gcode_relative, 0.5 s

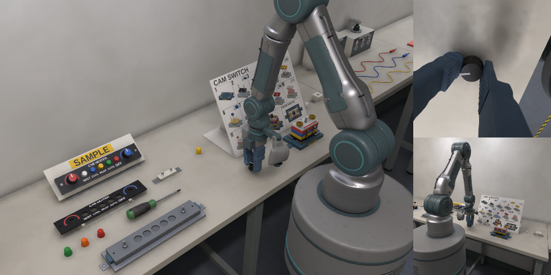R 367 65 28, -6 0 -100, -100 -5 6, 29. Base. Camera -475 775 956, 69 -42 -59, -52 -86 0

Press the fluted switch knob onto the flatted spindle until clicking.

G91 G1 X23.7 Y-97.9 Z60.2 A-0.2 B0.3 C-5.3 S20.3
